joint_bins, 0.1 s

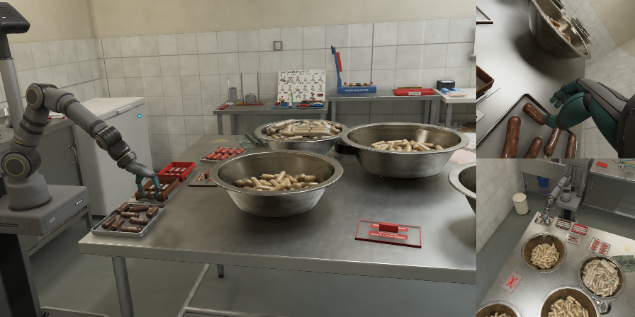R joints -17 23 -31 99 35 27 -33, 572 -52 938, 0 0 -100, 100 -3 0, 24, tips 13 21 104, 18 58 105, 3 58 106. Torso joints 494. Base. Camera 1177 -1162 1433, -25 92 -30, 97 25 -6

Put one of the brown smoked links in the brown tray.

133 132 135 130 135 122 121 78 128 128 128 128 128 128 128 128 128 128 128 128 128
